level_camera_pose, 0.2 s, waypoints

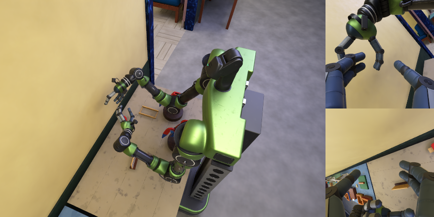R -296 966 729, -56 75 -36, 43 64 64, 78, tips 0 -48 145, 12 47 146, -12 47 146. L -213 985 687, -24 -22 95, 61 72 32, 57, tips 0 38 145, 12 -37 147, -12 -37 147. Base. Camera 1366, 2 82 58, 100 -2 0
R426741432444575464543564564078t500500500i500500500m500500500 L447746422476478595561572532057t500500500i500500500m500500500 B500500500

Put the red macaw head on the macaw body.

R425756438448582476557555561078 L447746422476478594561572533058t500501500m500499500
